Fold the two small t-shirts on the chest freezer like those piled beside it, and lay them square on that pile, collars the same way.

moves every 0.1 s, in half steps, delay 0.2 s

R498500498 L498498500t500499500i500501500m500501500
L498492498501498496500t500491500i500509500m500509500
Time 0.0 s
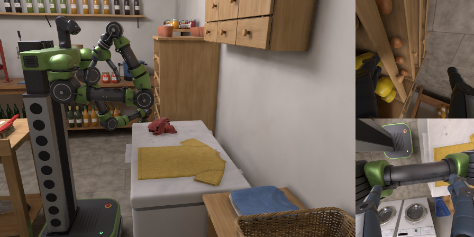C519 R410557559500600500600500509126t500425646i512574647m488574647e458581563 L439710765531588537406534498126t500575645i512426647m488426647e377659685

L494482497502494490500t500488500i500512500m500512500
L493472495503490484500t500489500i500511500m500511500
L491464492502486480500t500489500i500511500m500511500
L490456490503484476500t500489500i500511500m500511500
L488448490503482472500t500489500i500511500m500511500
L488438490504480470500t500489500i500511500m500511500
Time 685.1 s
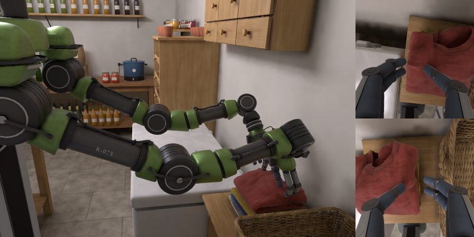C519 R590623431522597505520500402042t500470645i512529646m488529646e497583393 L582623471522597504520500402041t500530645i512471646m488472647e480582484

Lt500500501
Rt500502501 Lt500498501
R496500499 L496500501
R496500497
L495500503
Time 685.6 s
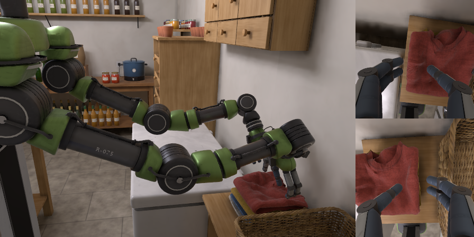C519 R590623431522597505520500402047t500467645i512531646m488531646e497583393 L582623471522597504520500402046t500533645i512470646m488469647e480582484

R498500498 L497500504
R498500498 L497500504
R498500498 L497500504
R496500497 L495500503
R496500497 L495500503
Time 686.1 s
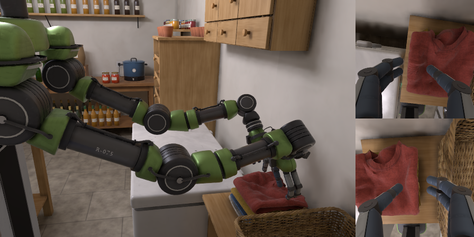C519 R590624431522597505520500402046t500468646i512531646m488531646e497583392 L582624471522597504520500402045t500532645i512470646m488469647e480582485

R496500497 L495500503
R496500497 L495500503
R496500497
R496500497 L496500501
L496500501
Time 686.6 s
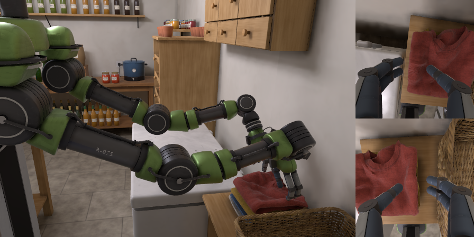C519 R590624430522597505520500402046t500468646i512531646m488531646e497584392 L582624472522597504520500402045t500532645i512470646m488469647e480582485

hold
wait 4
R498498500
R500498500
hold
R498498500
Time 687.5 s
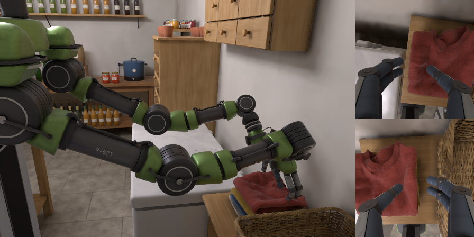C519 R590624430522597505520500402046t500468646i512531646m488531646e497584392 L581624472522597504520500402045t500532645i512470646m488469647e479583485

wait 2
R499500506502500498500t500505500i500495500m500495500 L502500498498502498500t500495500i500505500m500505500
R502502511503500496500i500490500m500490500 L507502497499502496500
R507504516505498495500t500505500i500495500m500495500 L511504496497502493500t500495500m500505500
R509506518505498495500t500505500i500495500m500495500 L513506494498500491500t500495500i500504500m500505500
R510508520507498493500t500505500i500497500m500497500 L516508493496502491500t500495500i500504500m500505500
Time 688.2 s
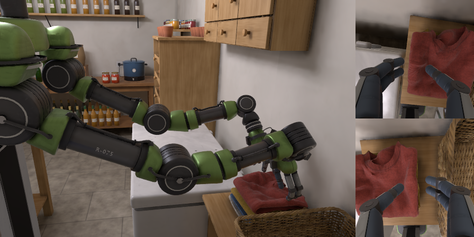C519 R591625431523597505520501402039t500471646i512527647m488527646e497583392 L582625472523597504520499402039t500529645i512473646m488472647e480582485

R510510522507498493500t500507498i500495499m500495499 L516512491496502491500t500496500i500504500
R508514520510498492500t500503500i500498500m500498500 L516514491494502489500t500493498i500505499m500505498
R509516518510498492500t500508498i500494499m500494499 L514516490494502489500t500499500i500502500m500501500
R507520516509498494500t500499501i500501501m500501501 L512518492494502489500t500494498i500504499m500505499
R505522515507498493500i500501501m500501501 L510520492496502491500t500502501i500500501m500499501
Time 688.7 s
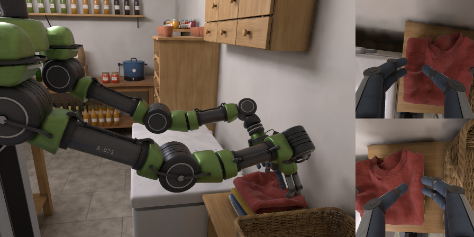C519 R594627436527596511522505403025t500479645i512521646m488521646e498582393 L587627470529596501518495402024t500521645i512479646m488480646e480582485

R502522513507498495500 L505524493495502493500
R500526510i500501500m500501500 L503526493
R500526508504498499500 L503526494496500497500
R499528506 L503526494496500497500
R499526506502500498500 L501526496
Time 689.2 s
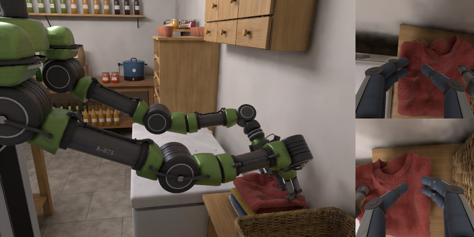C519 R596632438530594516523509403026t500478646i512521647m488521647e498582393 L589632469534594497517491402025t500522645i512479647m488479647e480582485

R497526504502500498500 L498526498498502498500
R497522504 L498522498498502498500
R496518501502500498500 L496518497
R496504501 L496504499
R494490499 L494490499
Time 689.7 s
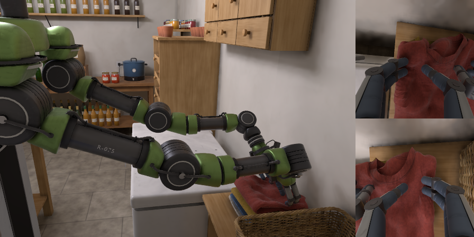C519 R596638439530594518524511403026t500478646i512521647m488521647e498581393 L590637468535593496516489402026t500522645i512479647m488479647e481580485

R494476499 L494478499
R494470499 L492472498
R494468499 L494468499
R494470499500500502500 L494468501
R492470498 L492470500500500502500
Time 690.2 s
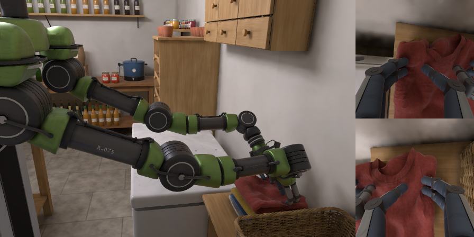C519 R596636440531593518524511403026t500478646i512521647m488521647e498582393 L590636468535593495516489402026t500522645i512479647m488479647e480581485

R490472498499500504500 L490472500499500504500
R480472496499500506500 L480474498499500506500
R471474494498500508500 L471474494499500506500
R461478492498500508500 L461478492498500508500
R455484491498500508500 L455484491498500510500
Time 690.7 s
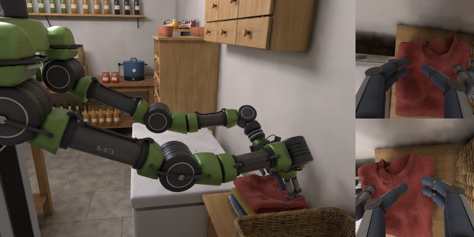C519 R595630439529594518523511403026t500478646i512521647m488521647e497583393 L589630467533594495516489402026t500522645i512479647m488479647e480582485

R453492491498500510500 L453492491498500510500
R453502491498500510500 L453502491498500510500
R457510492498500512500 L457510492498500510500
R463516493498500510500 L463514493498500512500
R472520495498500510500 L472520495
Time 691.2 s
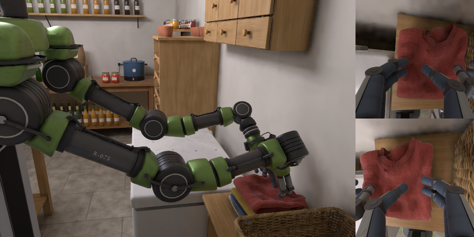C519 R586629437523596517523512403026t500478646i512521647m488521647e493591392 L580628466528596493517489402026t500522645i512479647m488479647e475590485

R484522499 L484520497497500506500
R490524500 L492524500497500504500
R494526501499500504500 L496526501
R496528499 L496528501500500502500
R498528500 L496528499
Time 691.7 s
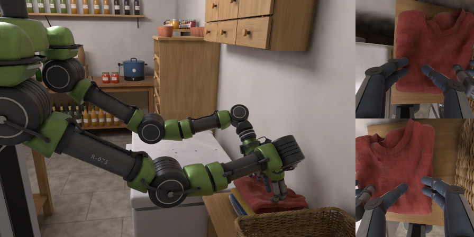C519 R582633437518597516522512403026t500478646i512521647m488521647e492593392 L576633465523597492517488402026t500522645i512479647m488479647e474592485

R498526500 L496528499500500502500
R496522499 L496524499
R496508499 L496508501
R496492499 L496492501
R498480500 L496480501
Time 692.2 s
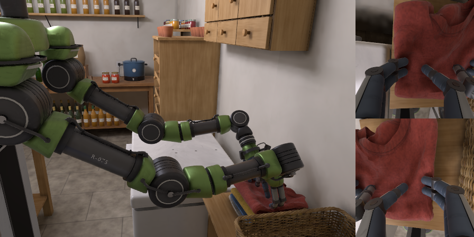C519 R582639437516597516522512403026t500478646i512521647m488521647e492592392 L576638465521597492517488402026t500522645i512479647m488479647e474592485

R498474500 L498474500
R496472499 L498472500
R496472499 L498472500
R492474498500500502500 L492474498
R488476500 L488476498500500502500
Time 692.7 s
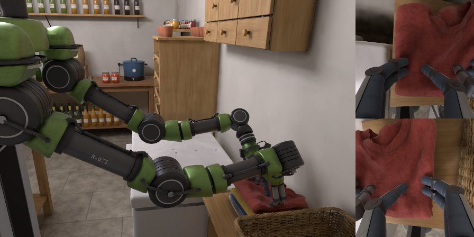C519 R582635437517597516522512403026t500478646i512521647m488521647e492592392 L576635465521597491518488402026t500522645i512479647m488479647e474591485

R476478497499500504500 L476478495499500504500
R466482496499500506500 L467482494499500506500
R461488492499500506500 L459488492499500506500
R459494492499500506500 L457494492499500506500
R457502492499500506500 L457502492499500506500
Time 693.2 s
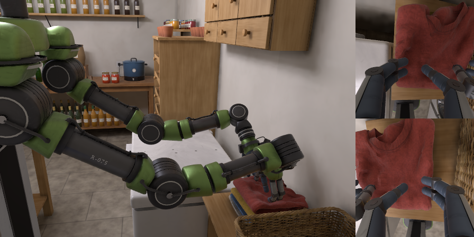C519 R579631436515598515522512403026t500478646i512521647m488521647e491594391 L573631464520598491518488402026t500522645i512479647m488479647e473593485

R459508492499500506500 L459508492499500506500
R467514494499500506500 L469514494499500506500
R476516495 L476516495
R486520497499500504500 L486520499499500504500
R492522498 L492522500
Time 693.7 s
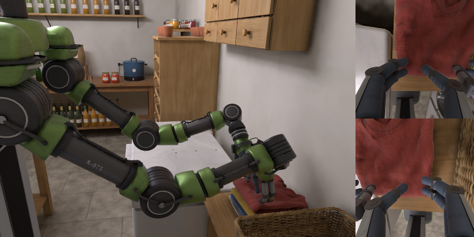C519 R571632435511598515521512403026t500478646i512521647m488521647e486600390 L565632462516598490518488402026t500522645i512479647m488479647e469599484

R496524499 L496524499500500502500
R496524499500500502500 L496524499500500502500
R496524499 L496524499
R498522500500500502500 L498522500500500502500
L498514500
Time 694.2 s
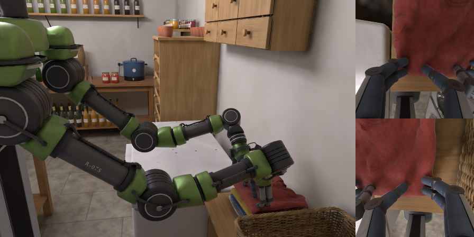C519 R570637434509599514521512403026t500478646i512521647m488521647e485601390 L564637462513599490519488403026t500522645i512479647m488479647e467601484

hold
hold
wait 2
R496492499t500498500i500502500m500503500 L498492502t500502500i500498500m500498500
R496484499t500489500i500511500m500513500 L498482502t500511500i500489500m500489500
R496474501t500488500i500512500m500516500 L498474502t500512500i500488500m500488500
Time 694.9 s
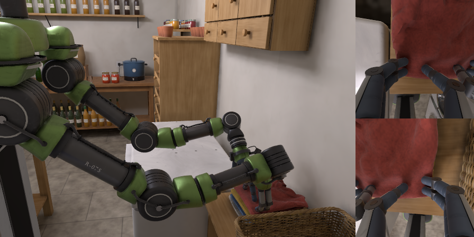C519 R570640434508599514521512403026t500478646i512521647m488521646e485601390 L564640462513599490519488403026t500522645i512479647m488479647e468601484

R498468502m500515500 L498468500
R498462502m500505500 L498462500
R498458502t500497500m500499500 L496458497t500503500
R498454502 L496454497502500498500
R498452502498500498500t500497500 L496452497
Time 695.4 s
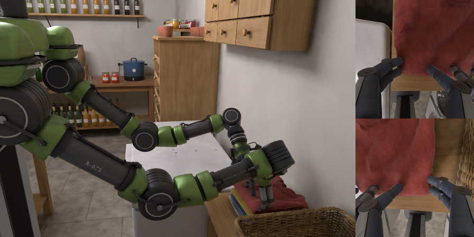C519 R570635434508599514521513403050t500467646i512533647m488536647e486600390 L564634463513599490519487403048t500533646i512467647m488467647e468600484

R498450500497500495500 L498452500504500499500
R498450500495500495500 L498452502504500499500t500503500
R500450498495500495500 L499450504507500497500
R501450496t500498499 L499450506
R503452494497500495500 L498452508505498497500
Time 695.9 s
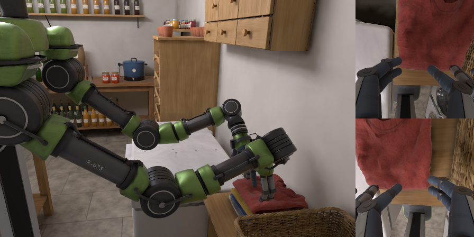C519 R570625434510599513521511403051t500466646i512533647m488534647e488598391 L564625463514599491519489402050t500535646i512467647m488467647e470598484

R503454493497500495500 L498456508505498497500
R504458491t500501500 L498460510t500499500
R502462490496500497500 L500462510505500497500t500498500
R502468490t500502501 L500466510
R503472494498500498500 L498472508
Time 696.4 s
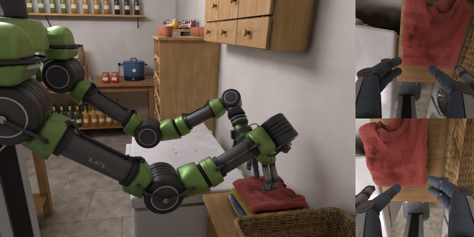C519 R571616432512599511521508403052t500464645i512533647m488534647e490596391 L564616464516599495519492402051t500536646i512467647m488467647e472595484

R501482496 L499480506
L497490504
hold
hold
R488496498501500496500t500496500i500504500m500503500 L488496500501500496500t500504500i500496500m500496500
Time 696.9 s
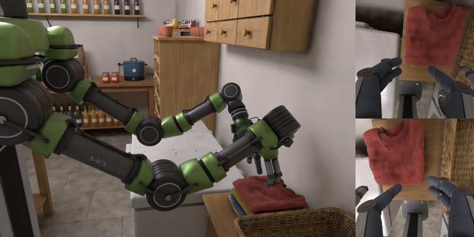C519 R572612431513599510521507403050t500466646i512533647m488534647e491594391 L564612466517599496519493402050t500534646i512467647m488467647e473594484

R479494494501500494500t500490500i500510500m500509500 L478496498501500494500t500510500i500490500m500490500
R467494492502500492500m500509500 L466494496502500492500
R459492488502500490500 L458492496502500490500
R454492487502500488500 L450492495504500489500
R450490486502500488500 L448492494504500489500
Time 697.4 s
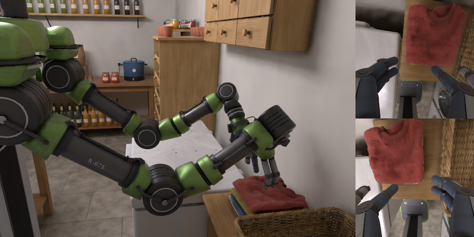C519 R568611430517598511522507403068t500457646i512542647m488542647e487599390 L560611465521598497519493402068t500543646i512458647m488458647e469599484

R446490486502500488500 L444492493502500488500
R442490483503500486500 L440490493503500486500
R440492482503500486500 L438490494503500486500
R438490482503500486500 L436490494503500486500
R438490484503500486500 L436490494503500486500
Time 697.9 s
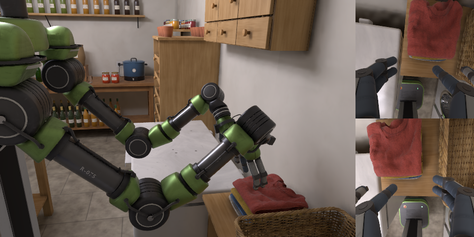C519 R557610427527595513522507403069t500456646i512543647m488543647e478609388 L549609464530595499518493402069t500544646i512457647m488457647e460609483

R440490484503500486500 L438490494503500486500
R442492485503500486500 L440492493503500486500
R446492484503500486500 L442492493503500486500
R450492484502500488500 L446492494502500488500
R454492487502500488500 L452492495502500488500
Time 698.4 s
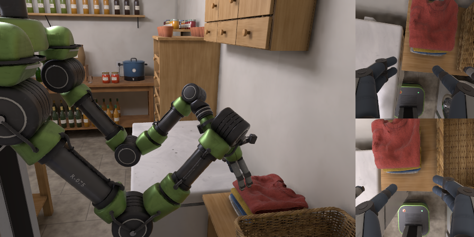C519 R546608423536592515523507403069t500456646i512543647m488543647e468617385 L537608463539592501517493402069t500544646i512457647m488457647e450617482

R459492488502500490500 L458494496502500490500
R465494491502500492500 L464494497502500492500
R477496494
L486498499
R494498499
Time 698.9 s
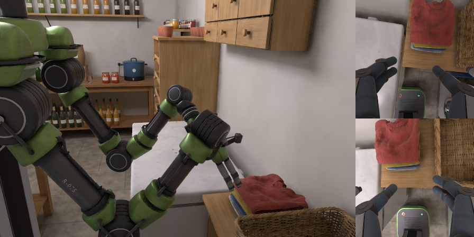C519 R538607421543589516523506403069t500456646i512543647m488543647e461622384 L530606462546589502517493402069t500544646i512457647m488457647e443621481

hold
hold
L498498500
hold
hold
L500500500
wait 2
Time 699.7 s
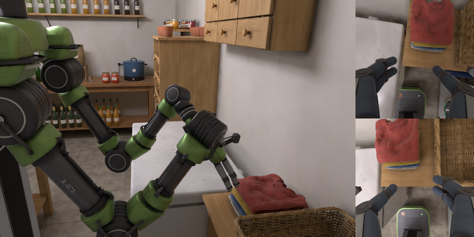C519 R538606421543589516523506403069t500456646i512543647m488543647e461622383 L529606462546589502517493402069t500544646i512457647m488457647e442622481

hold
hold
hold
hold
hold
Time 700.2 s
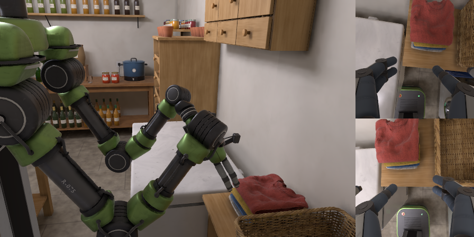C519 R538606421543589516523506403069t500456646i512543647m488543647e461622383 L529606462546589502517493402069t500544646i512457647m488457647e443621481

hold
hold
hold
hold
hold
